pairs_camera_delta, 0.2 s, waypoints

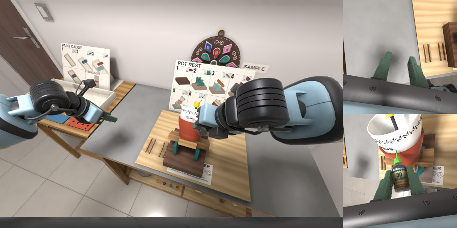R 97 43 412, -27 28 92, 94 28 19, 29. L -249 13 523, 32 27 91, 81 43 -41, 34. Base. Head 0 47. Camera 1345, 0 -68 -73

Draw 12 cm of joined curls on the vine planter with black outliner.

R: position x=+3 y=-1 z=-1 rotation rx=-0.3 ry=+0.4 rz=+0.0 grip=-3 | L: position x=+0 y=+0 z=+0 rotation rx=-0.5 ry=-0.1 rz=-0.1 | base forward=+0 left=+0 turn_left=+0.0
